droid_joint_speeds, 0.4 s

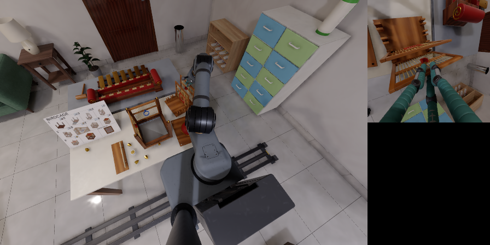R joints 9 21 77 60 34 31 -23, 763 -236 240, 47 8 -88, 66 63 41, 14. Torso joints 957. Base. Camera 1 141 1054, 45 -20 -87, -41 -91 0

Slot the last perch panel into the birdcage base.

[-0.13, 0.17, -0.75, 0.61, -0.22, 0.11, 0.22, 1.00, 0.000, 0.000, 0.000, 0.000]
